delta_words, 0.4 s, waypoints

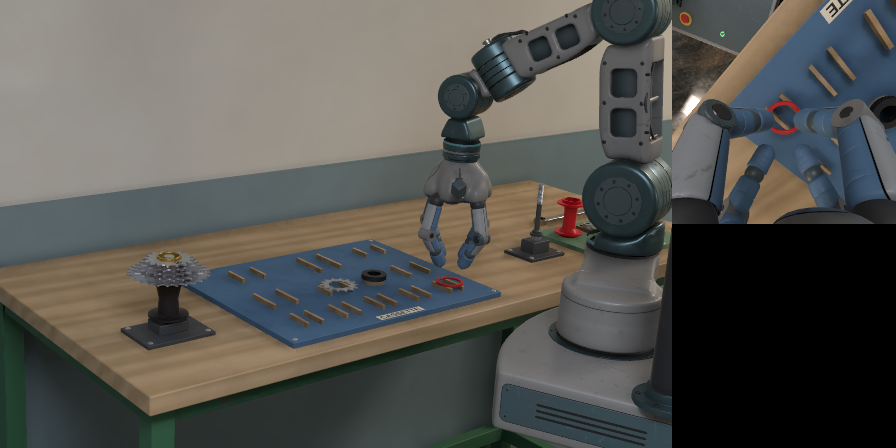R 217 548 1730, 0 100 0, -62 0 78, 34, tips 0 -26 157, 26 0 157, 0 27 157, -27 0 157. Base. Camera 605, 1 28 96, 100 -5 0

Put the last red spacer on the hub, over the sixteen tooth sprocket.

R down 30 tipaway 0 open 1t500499500i500500500m500500500r500500500 B500500500
